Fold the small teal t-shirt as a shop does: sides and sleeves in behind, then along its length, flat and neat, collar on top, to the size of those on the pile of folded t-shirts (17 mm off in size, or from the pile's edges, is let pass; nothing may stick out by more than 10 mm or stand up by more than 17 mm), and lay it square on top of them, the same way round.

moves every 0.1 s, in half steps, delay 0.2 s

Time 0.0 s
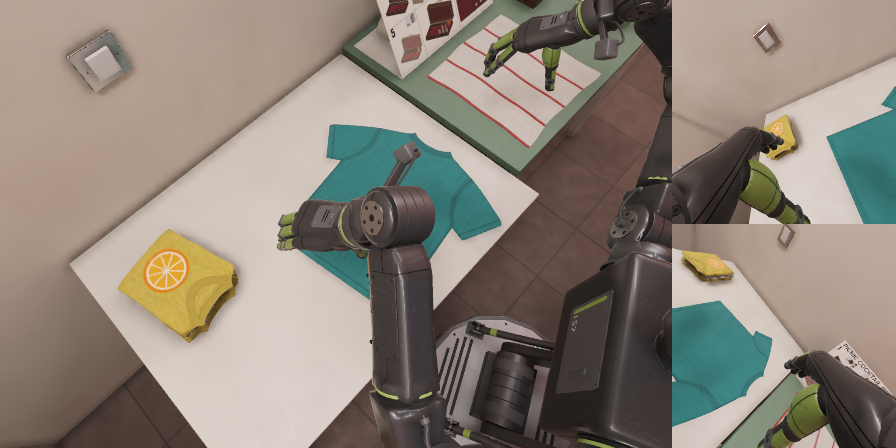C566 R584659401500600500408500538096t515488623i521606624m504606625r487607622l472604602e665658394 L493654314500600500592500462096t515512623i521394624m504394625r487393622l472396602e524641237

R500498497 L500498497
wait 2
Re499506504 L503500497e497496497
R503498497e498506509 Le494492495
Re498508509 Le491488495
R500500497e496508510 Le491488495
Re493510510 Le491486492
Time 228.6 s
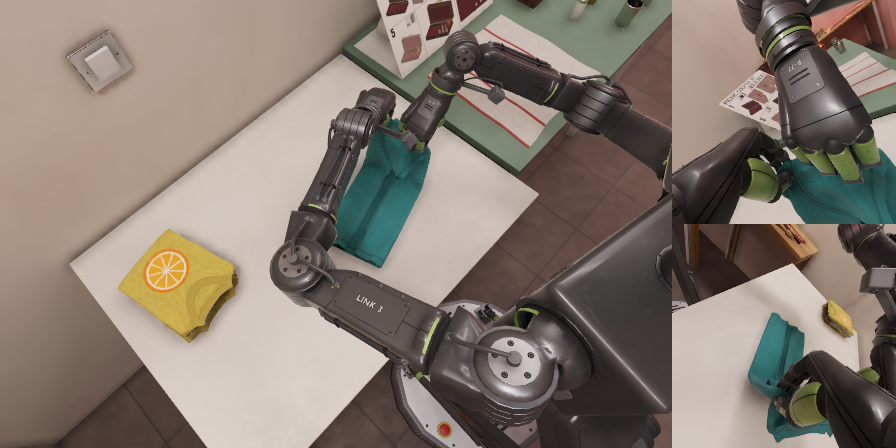C566 R544704393505599514435514425001t516542622i521559625m504558625r487553622l472555609e625672392 L521698406510596527466529411000t517457622i521441625m504442625r488446621l472444609e484657300

R479490454507496495500 L474486447507504497500
R477492454505496495500 L474492447507504497500
R478496456505496497500 L476496448505504497500
R478500456507496497500 L477498450505504497500
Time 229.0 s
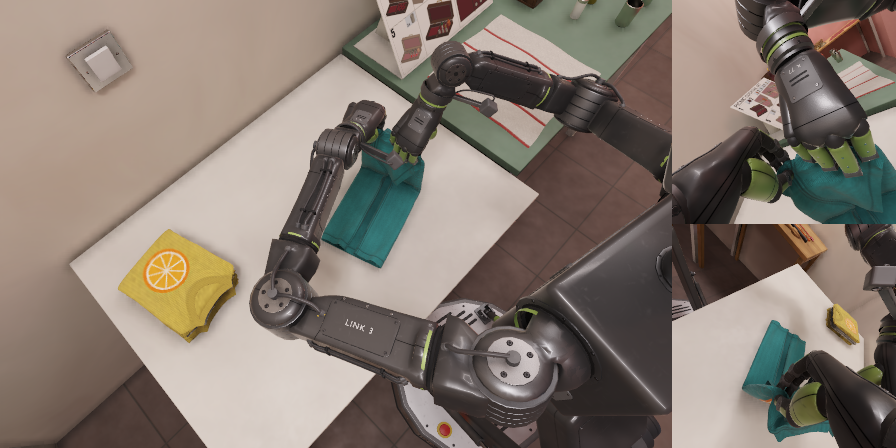C566 R539701383507598520438520424001t516542622i521559625m504558625r487553622l472555609e619670391 L515694395513594532464534413000t517457622i521441625m504442625r488446621l472444609e478657287

R480502458507496497500 L477502452507504497500
R482504461505496497500 L479506454507504497500
R483508463505498497500 L480510457505504497500
R485510465505498497500i500489496 L482510461505502497500
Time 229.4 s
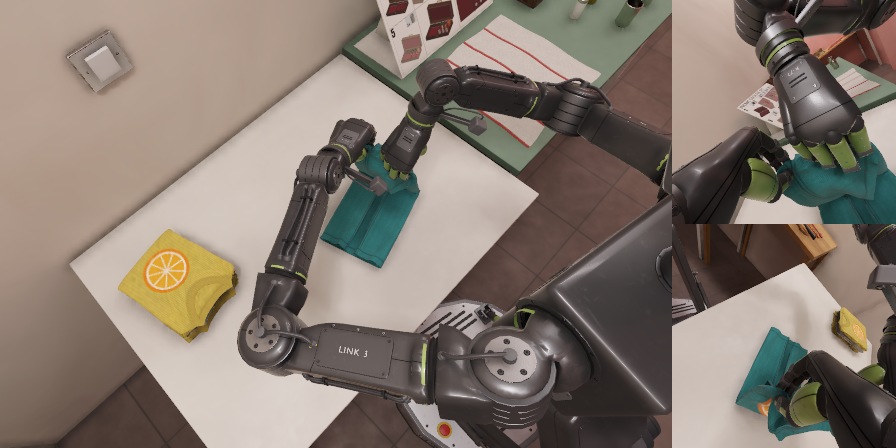C566 R533701373510596525442526423001t516542622i521559625m504558625r487553622l472555609e610670387 L509695383516592536462540417000t517457622i521441625m504442625r488446621l472444609e475659271

R487510468505496497500 L483512463504502499500
R488510472504496499500l500499500 L485514465504504499500
R490510474504498499500 L486514470505504497500
R491512476504498499500 L488514474
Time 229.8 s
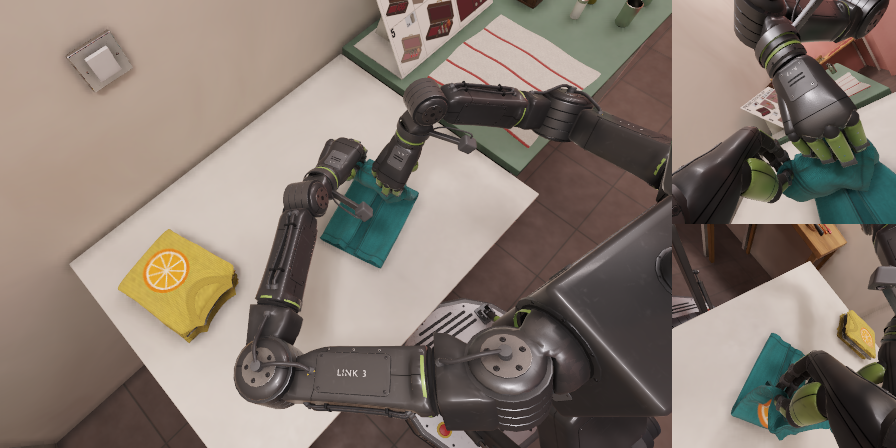C566 R530704367512595528444530423001t516542622i521558625m504558625r487553622l472555609e606670385 L505697375519590539461543419000t517456622i521441625m504442625r488446621l472444609e475661264

R493510479504498499500 L491514476502502498500e501502478
R498506488 Le500498488
L501502496
hold
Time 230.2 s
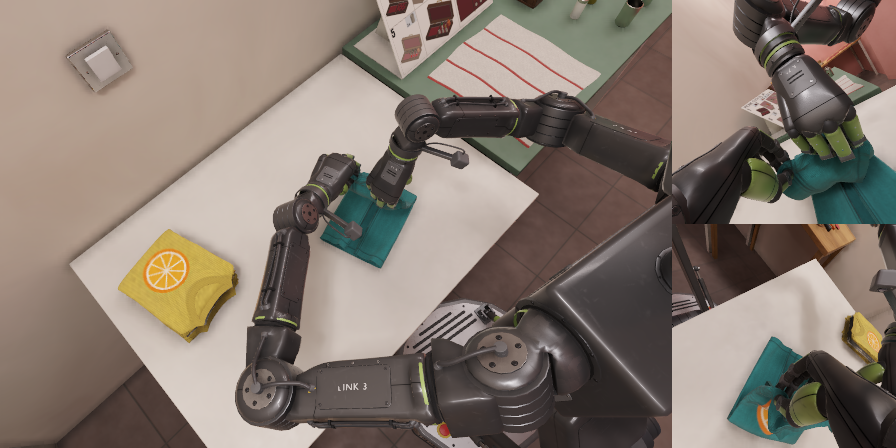C566 R527706362513594531446533423001t516542622i521558625m504558625r487553622l472554609e603671383 L502701369521589541460546421000t517456622i521441625m504442625r488446621l472444609e476663257

hold
hold
L502496498
R504498499 L504496499
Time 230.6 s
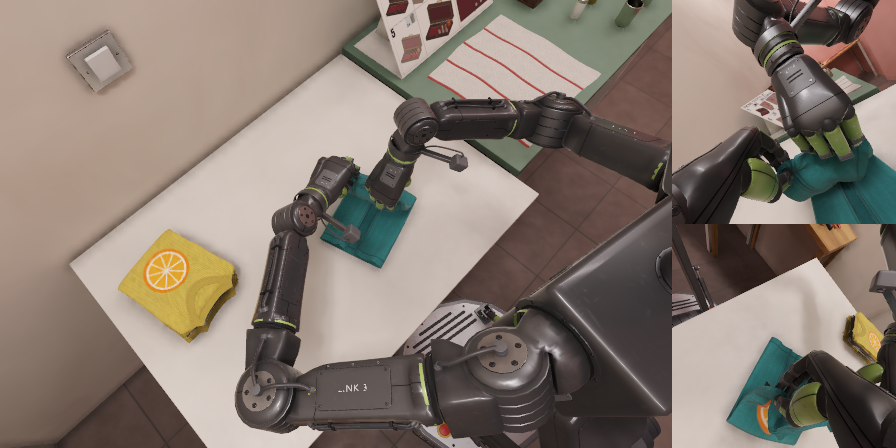C566 R527707361513594532446533423001t516542622i521558625m504558625r487553622l472554609e602671382 L501701369521589541460546421000t517456622i521441625m504442625r488446621l472444609e476662257

L506494501
R506498501
R504498501
hold
hold
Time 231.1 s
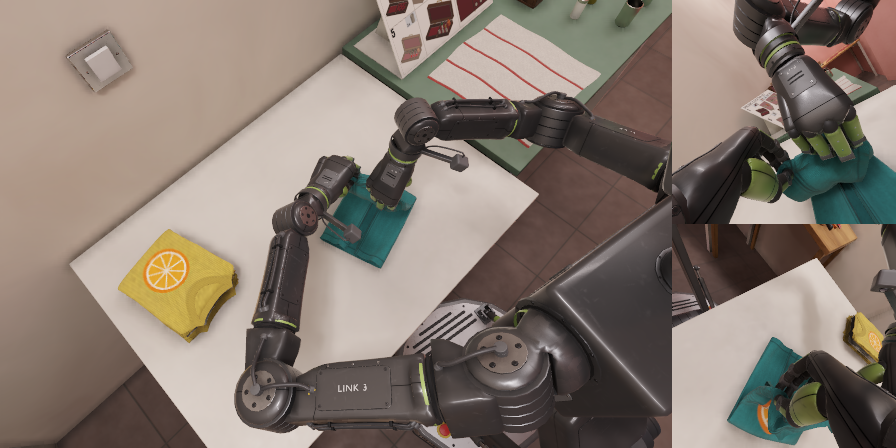C566 R527707361513594532446533423001t516542622i521558625m504558625r487553622l472554609e603671382 L502701369521589541460546421000t517456622i521441625m504442625r488446621l472444609e476662257

R499506492502498498500 L498508490504500501500
R495516483505498497500 L493518479506502499500
R491522476505496497500 L488528472505502497500
R490526474507496497500 L486532470505502497500
R490528474507496497500 L488536472507502497500
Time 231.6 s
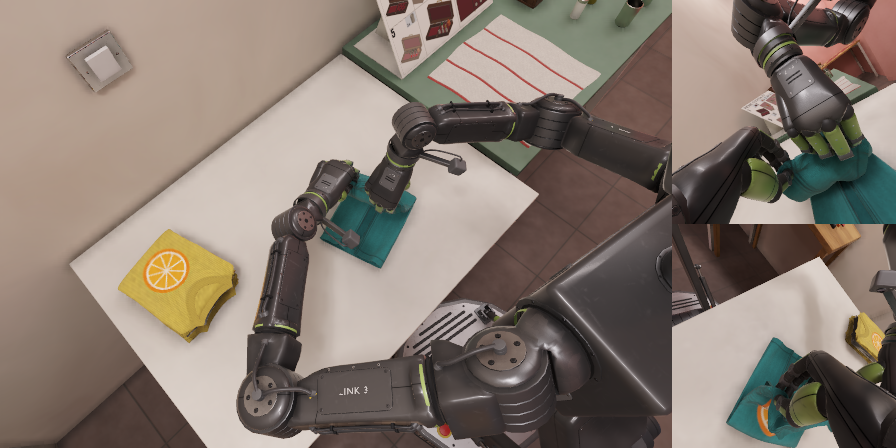C566 R526709359514593534447536423001t516542622i521558625m504558625r487553622l472554609e600671380 L501704366522587543460549423000t517456622i521441625m504442625r488446621l472444609e477665253

R493530477505496497500e482498487 L490536474507504497500
R495530481505496497500e484486496 L493536479507504497500
R496528485507498497500e484480498 L495536483505502497500t500491497
R496526489506498499500e486482498 L496536487505502497500
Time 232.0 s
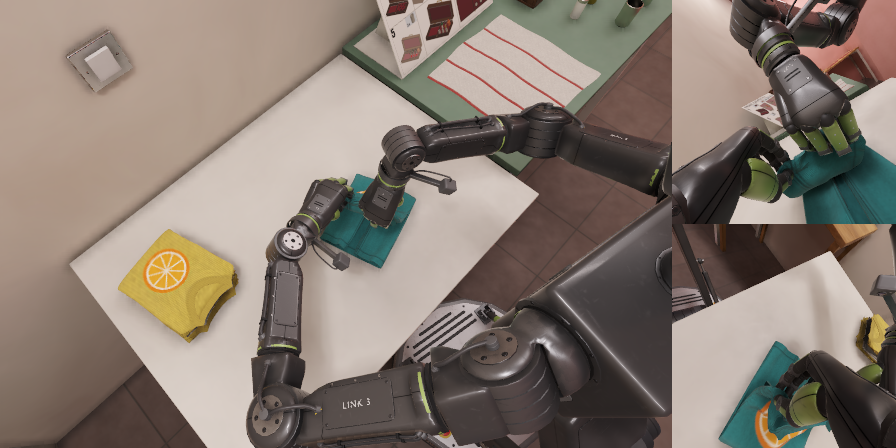C566 R524716354515591538451541423001t516542622i521558625m504558625r487553622l472554609e596671378 L497712360526585547459553426000t517456622i521441625m504442625r488446621l472444609e480671248

R497526491504496499500e488484498 L498532490504502499500
R501524494504498499500e488486498 L499528492504502499500
R501518494502498498500e490492496 L501524494t500491496
R501514496502498498500e493498495 L501518496502502498500
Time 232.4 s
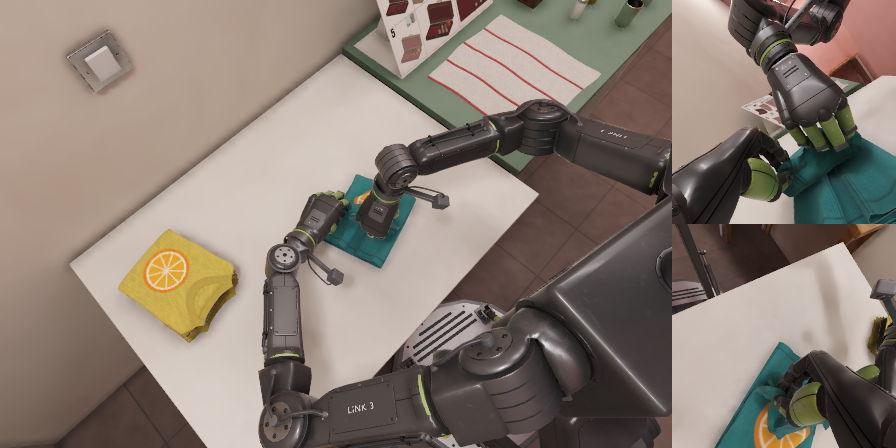C566 R522722352516589542453544423001t516542623i521558625m504558625r487553622l472554609e594668378 L496719358528583549459556428000t517456622i522441625m504442625r488446621l472444609e483675247

R502510498 L502514498
R504504499 L502506500
hold
hold
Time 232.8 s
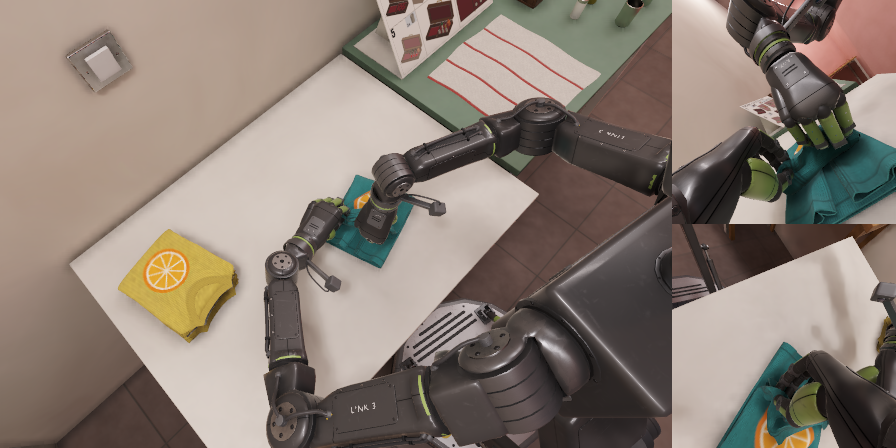C566 R522725351517588544455547424001t516542623i521558625m504558625r487553622l472554609e593667377 L496724357530581550459558430000t517456622i522441625m504442625r488446621l472444609e485679248

R502498500
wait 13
R502498498
R501496496t500508497i499493498m500498498r500502500l500503500
R499494494t499495500i500502499m500504499r500509500l499509500
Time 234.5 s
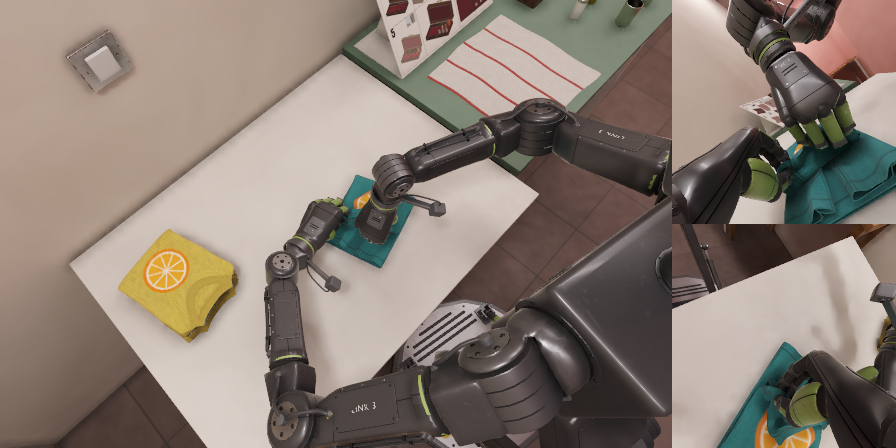C566 R522725351517588544455546424001t516542623i521558625m504558625r487553622l472554609e593667377 L496724357530581550459558430000t517456622i522441625m504442625r488446621l472444609e485679248

R499492494t499489502i500505500m500505500r500510500l500510500
R499488496500500502500t499485502i500509501m500508501r500508499
R499484496497500504500t499486502i500508501m500506501r500507500l501508500
R501482494495502503500t500493500r500505500
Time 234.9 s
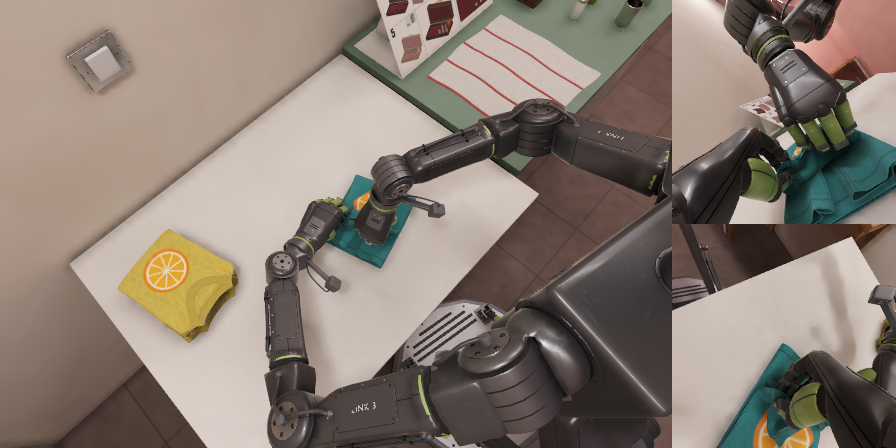C566 R522725350517588544455546424008t515537623i521560625m504561625r487560622l472561609e592667376 L496724357530581550459558430000t517456622i522441625m504442625r488446621l472444609e485679248

R501480492493502503500m500502500r500504500l500505500e499486506
R499476492493502503500e498476510
R500474490493502505500m500502500r500502500l500502500e500478510
R500474488493504505500m500501500e501486506
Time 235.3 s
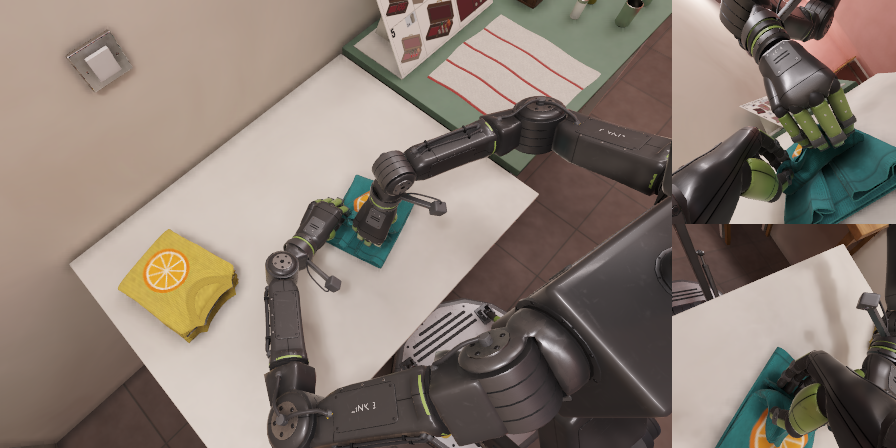C566 R521721349515590541453543423027t515525624i521568626m504567626r487567622l473569609e593665377 L496724357530581550459558430000t517456622i522441625m504442625r488446621l472444609e485679248

R500472488493506505500i500501500e503482509
R502472486491506507500e504484511
R506472485491506507500e508484513
R509472483491508507500
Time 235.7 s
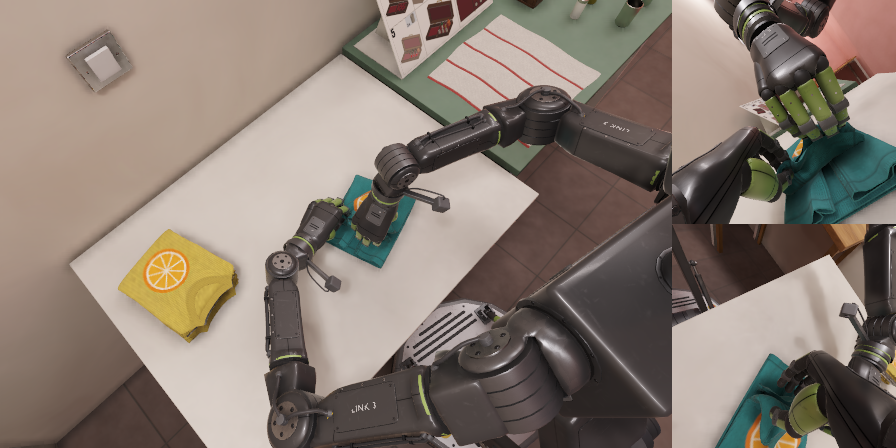C566 R520715346513593535449536422028t515526624i521568626m504568626r487569622l472571609e594660381 L496724357530581550459558430000t517456622i522441625m504442625r488446621l472444609e485679248

R513474484493508505500t500499501m500501500r500501500l500501500
R515476484493506505500
R515478484493506505500t500499500
R515482484495506503500
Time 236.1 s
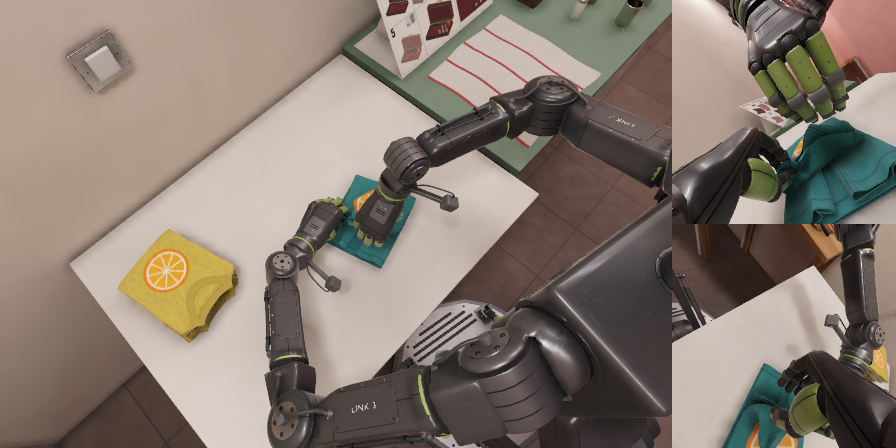C566 R521711343510595529444530423028t515525624i521569626m504568626r487569622l472571609e596659383 L496724357530581550459558430000t517456622i522441625m504442625r488446621l472444609e485679248

R514486488495504503500
R509490493
hold
hold
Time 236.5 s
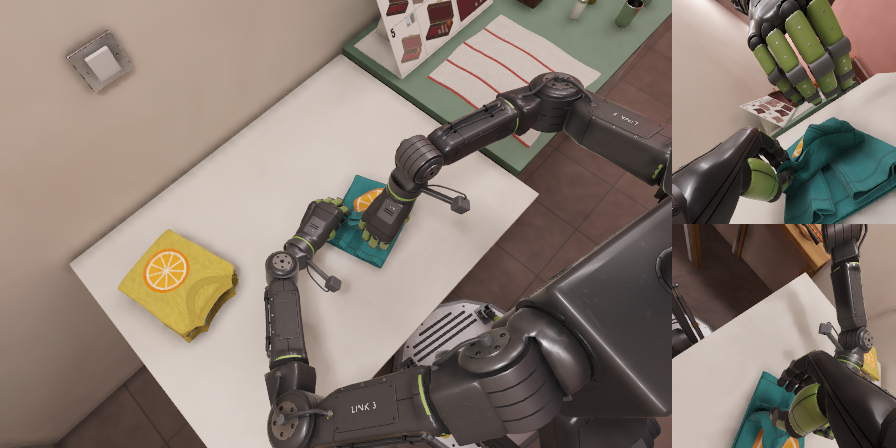C566 R524707340508597525440525424030t515524624i521569626m504569626r487570622l472572609e598659385 L496724357530581550459558430000t517456622i522441625m504442625r488446621l472444609e485679248

hold
R503498505498500502500t500499500i500501500m500501500l500501500 L502498500
R507498509493502505500i500502500r500501500 L502500500
R510498512491502507500l500501500 L500502502
R508498513491502507500t500498500i500502500m500502500r500502500l500502500 L500502502
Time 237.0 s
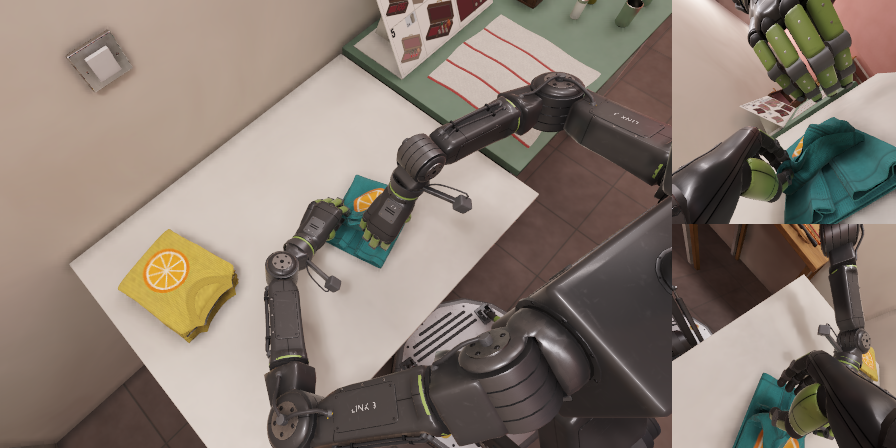C566 R524707340507597523439523424030t515524624i521569626m504570626r487570622l472572609e600660386 L496724357530581550459558430000t517456622i522441625m504442625r488446621l472444609e485679248

R508498515489502506500 L500500502
R508500515489500506500t500498501i500502500m500502500r500502500l500502500 L500500502
R507500517489500508500t500498501i500501500 L500502502
R507500517487502508500t500498500i500502500m500502500r500502500l500502500 L500500502
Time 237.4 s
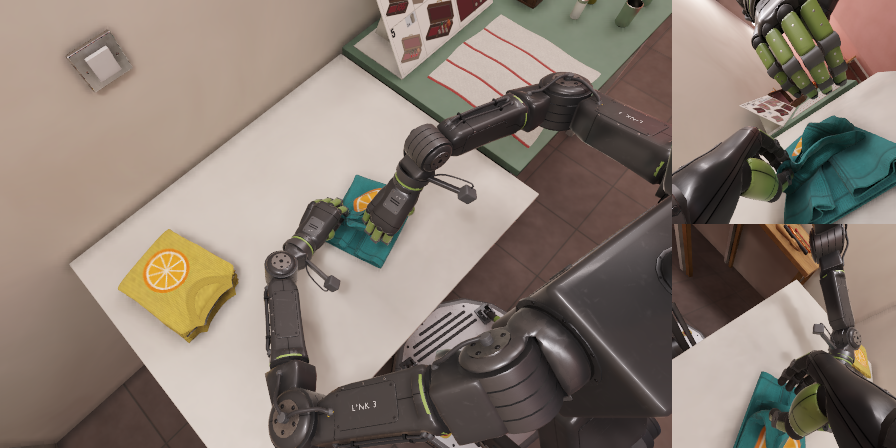C566 R525707343503599515437513423034t515522624i521572626m504572626r487572622l472574609e606663388 L495725358530581550459558430000t517456622i522441625m504442625r488446621l472444609e485680249

R509502520484502510500
R509500522484502510500t500498500i500502500m500502500r500502500l500503500 L502498500
R507502521484502510500l500502500
R505502521484502510500t501497500i500502500m500502500r500503500l500502500
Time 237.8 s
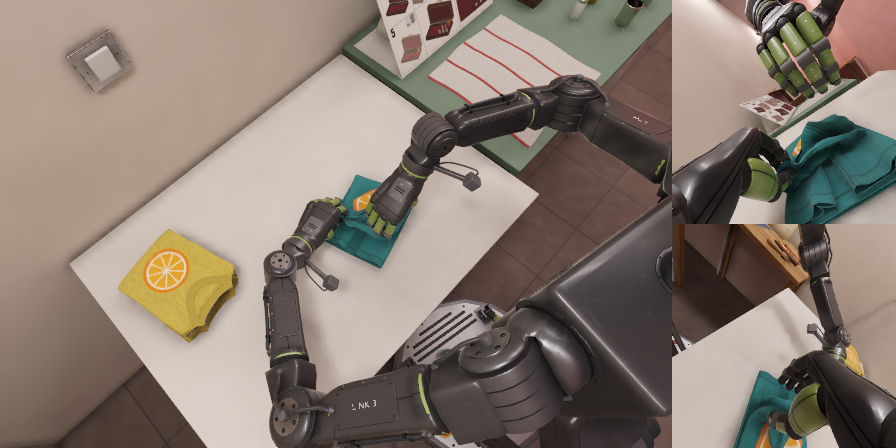C566 R526707346497600506436503423038t514520625i521573626m504573626r487574622l472576609e611666389 L495725358530581550459558430000t517456622i522441625m504442625r488446621l472444609e485680249

R507504523484502512500
R507504523484502512500t500497500i500503500m500503500r500503500l500503500
R507504523484502512500t500498500l500502500
R505506523482502511500t500498500i500503500m500503500r500502500l500503500
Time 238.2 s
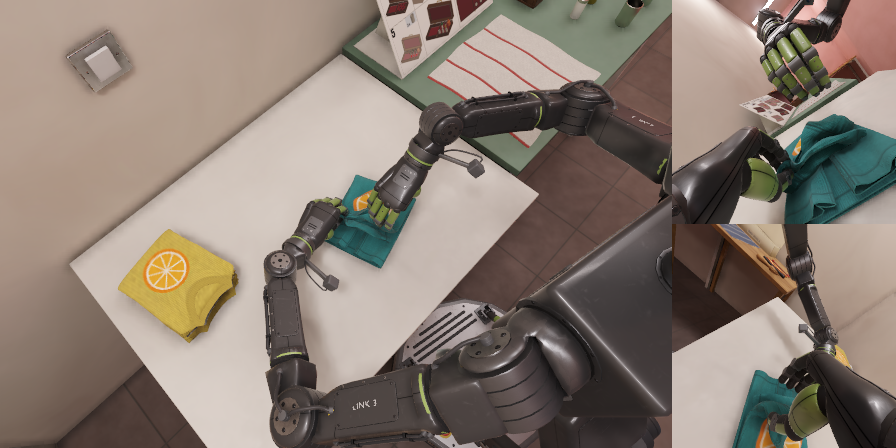C566 R527708351488599492436487425043t515517625i521576626m504576626r487577622l472578609e620673390 L495725358530581550459558430000t517456622i522441625m504442625r488446621l472444609e485680249

R505506523482502511500t500498500
R504508525482502511500t500497500i500502500m500502500r500502500l500503500
R504510525484502512500t500498500
R502512525484502512500t500498500i500502500m500502500r500503500
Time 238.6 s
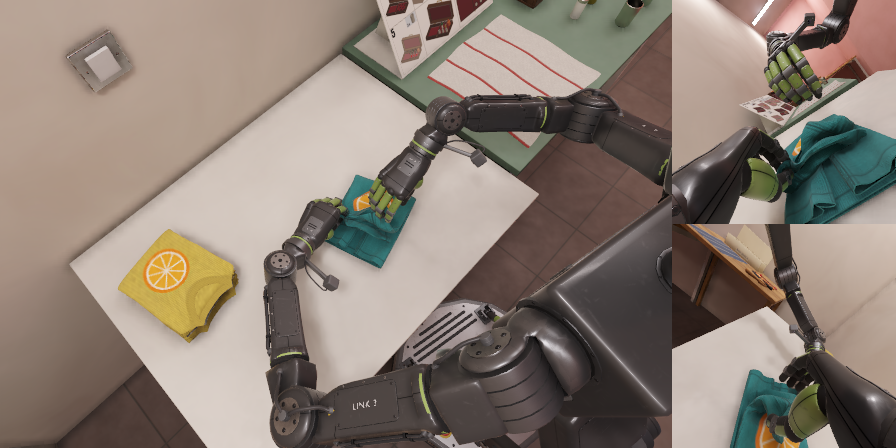C566 R527710356480596479436471429048t515515625i521579626m504579626r487579622l472581610e625678388 L495725358530581550459558430000t517456622i522441625m504442625r488446621l472444609e485680249

R498514526486502514500
R496518526486502514500t500498500i500502500m500502500r500502500l500502500
R494520523486502512500
R495522519488502512500e494518485
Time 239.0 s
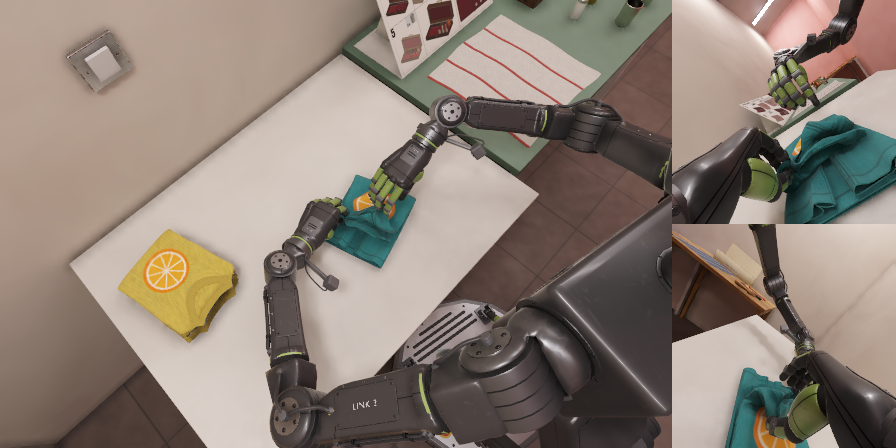C566 R526713361472591470438459433052t515513625i521580626m504581626r487581622l472583610e627683386 L495725358530581550459558430000t517456622i522441625m504442625r488446621l472444609e485680249

R496522510490502511500e496516487
R495522503493502509500
R496520497495502507500
R497518495495502505500
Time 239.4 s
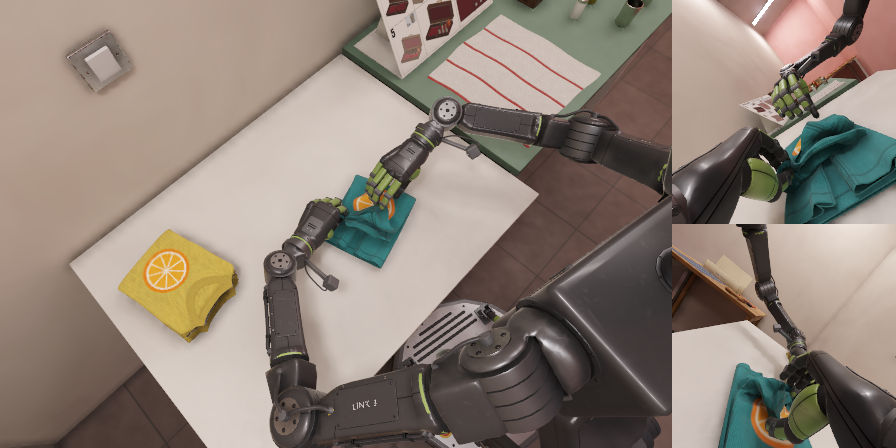C566 R524717364464585462441447439055t515512625i521581626m504582626r487582622l472585610e627687382 L495726358530581550459558430000t517456622i522441625m504442625r488446621l472444609e485680249

R495512493495502503500
R493504491497502504500
R494502487
R494500485
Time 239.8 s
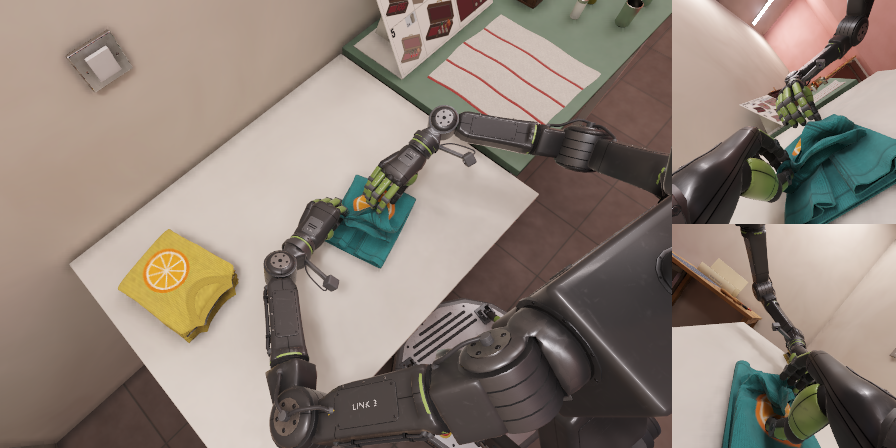C566 R522722363459581458443442442055t515512625i521581626m504582626r487582622l472585610e625691379 L495725358530581550459558430000t517456622i522441625m504442625r488446621l472444609e485680249

R495498483
R495498483
R493498483
R494498485
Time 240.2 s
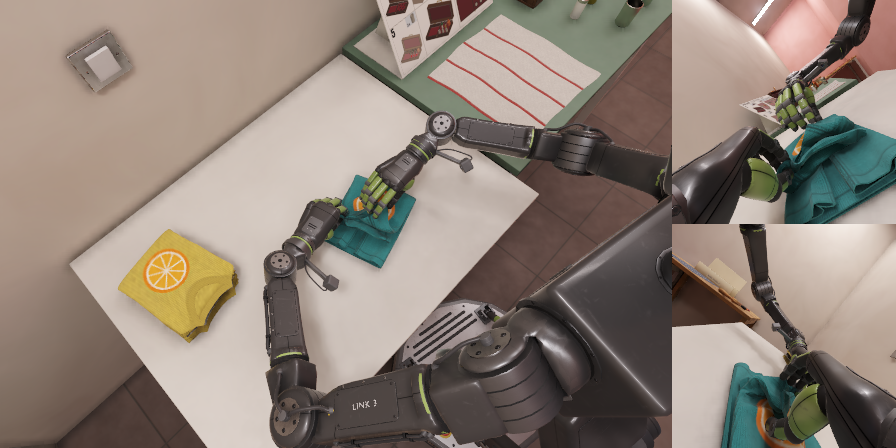C566 R521722360459581459443441442055t515512625i521581626m504582626r487582622l472585610e624692378 L495725358530581550459558430000t517456622i522441625m504442625r488446621l472444609e485680249

R498498490
hold
hold
hold
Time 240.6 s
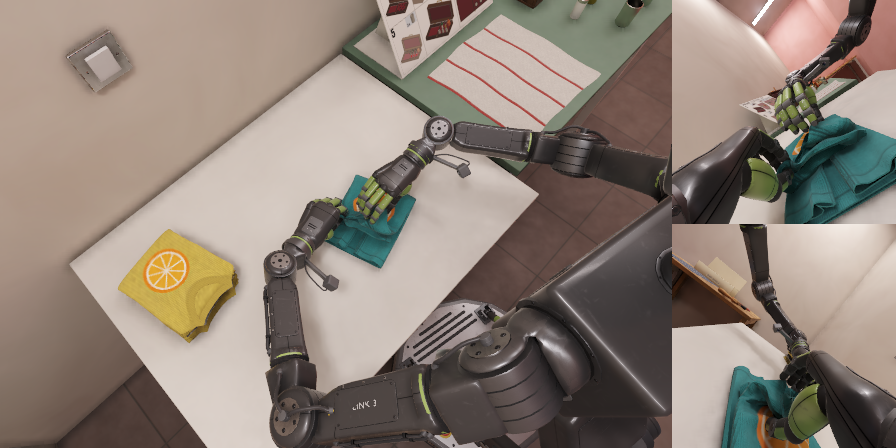C566 R519722357459581459443442442055t515512625i521581626m504582626r487582622l472585610e623692377 L495725358530581550459558430000t517456622i522441625m504442625r488446621l472444609e485680249

hold
hold
L502498500
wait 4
R501498496
R497498491498504502500
R496498487498506502500
R496496487500506502500
R498496488500506500500
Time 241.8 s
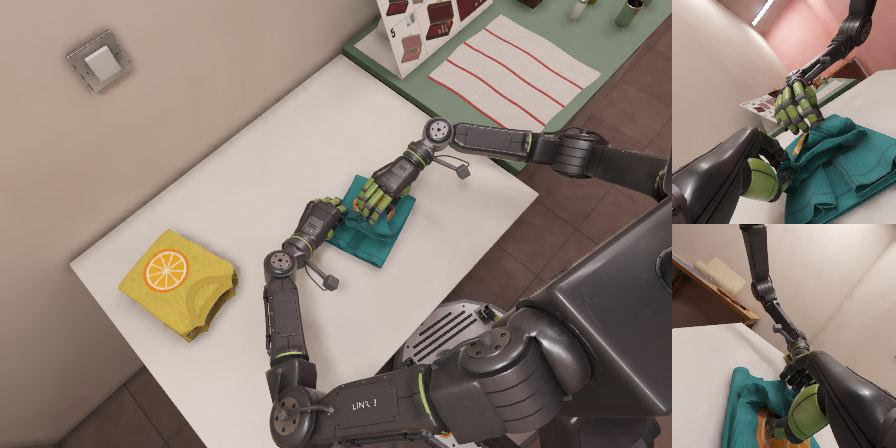C566 R518722356457580459442441444055t515512625i521581626m504582626r487582622l472585610e624693376 L495726358530581550459558430000t517456622i522441625m504442625r488446621l472444609e485681249

R498494488500506500500
R498486490500504500500
R498478488502502498500
R498470488503500496500e498482516
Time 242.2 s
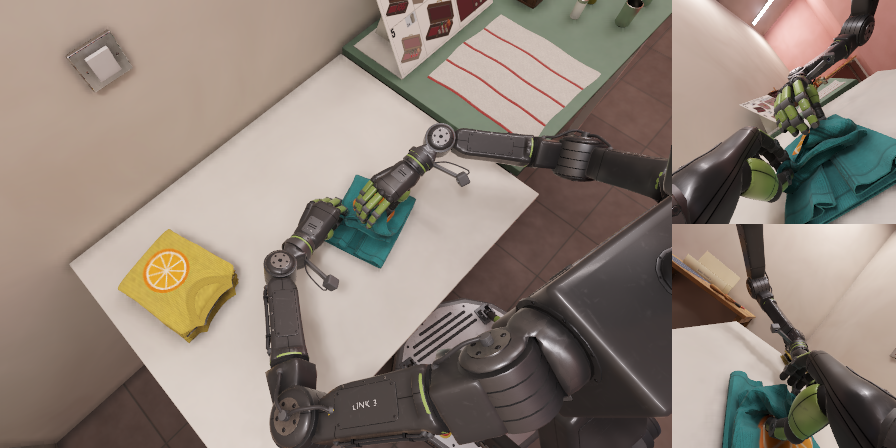C566 R517721354456580460440441446055t515512625i521581626m504582626r487582622l472585610e625694376 L495726358530581550459558430000t517456622i522441625m504442625r488446621l472444609e485681249

R498468488503500496500e497478518
R498474486505500497500
R499484482505498497500
R498492475505496495500
